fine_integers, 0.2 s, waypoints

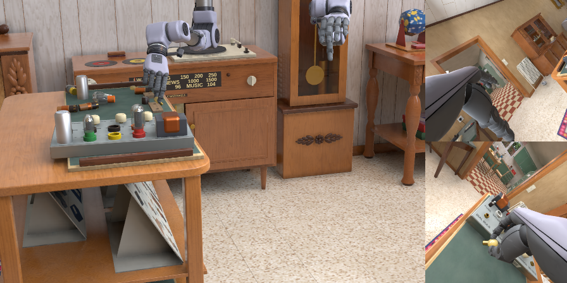R 530 -235 93, 20 -14 -97, 88 46 12, 4, tips 15 33 124, 22 60 125, 5 45 65, -12 42 58, -28 40 52. L 455 282 250, 59 4 -80, -80 5 -59, 96, tips 15 12 123, 26 -105 124, 5 -106 125, -16 -106 122, -40 -102 103. Base. Camera 2341 486 573, -91 -27 -31, -28 96 -2
53016,-23531,9334,15117,24657,-212,387,1480,3327,12396,2155,5958,12543,500,4470,6484,-1169,4243,5770,-2762,3969,5224,45482,28158,25019,-18035,18716,-5538,9600,1502,1198,12309,2592,-10543,12444,500,-10620,12530,-1612,-10634,12168,-3972,-10203,10318,0,0,0

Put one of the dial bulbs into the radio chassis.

54372,-22079,10012,11239,25033,108,41,1604,4324,12085,2057,4983,12156,500,4470,6284,-1167,4322,5608,-2749,4011,5093,45475,28150,25018,-18033,18723,-5545,9600,1500,1194,12310,2592,-10540,12445,500,-10616,12531,-1612,-10633,12168,-3972,-10201,10319,8,4,0
